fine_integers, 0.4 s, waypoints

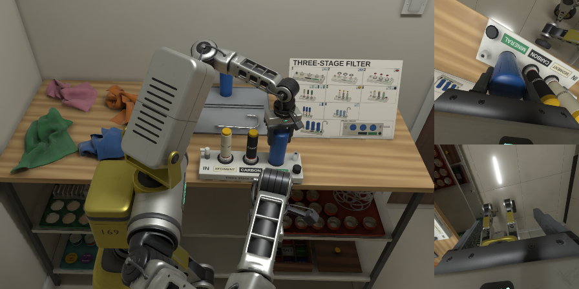R 309 -143 1113, 0 0 -100, 0 -100 0, 110. L 403 351 984, 0 0 -100, -98 -21 0, 55. Base. Camera 195 -675 1938, 0 72 -69, 100 1 1
30913,-14274,111281,-31411,-2,5,11000,40309,35125,98432,-24460,19695,0,5533,0,0,0

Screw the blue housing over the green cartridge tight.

30909,-14354,111244,-31402,-4,9,11000,40289,34844,98398,-13180,28431,30,5036,14,-3,-2
